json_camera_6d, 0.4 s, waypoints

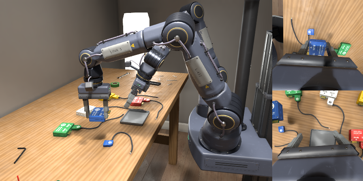R -33 44 1077, -49 80 35, 12 -34 93, 110. L -150 92 895, 3 94 34, -100 0 9, 59. Camera 514, -3 -94 -34
{"right": {"position": [-0.033, 0.044, 1.077], "rotation": [-0.863, -0.499, -0.073, 0.115, -0.336, 0.935], "gripper": 0.110}, "left": {"position": [-0.150, 0.092, 0.895], "rotation": [-0.090, 0.346, -0.934, -0.996, -0.004, 0.094], "gripper": 0.059}}

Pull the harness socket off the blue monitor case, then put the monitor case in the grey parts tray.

{"right": {"position": [0.005, -0.036, 1.199], "rotation": [-0.918, -0.397, -0.015, 0.133, -0.342, 0.930], "gripper": 0.110}, "left": {"position": [-0.062, 0.081, 1.014], "rotation": [-0.102, 0.347, -0.933, -0.995, -0.013, 0.104], "gripper": 0.049}}
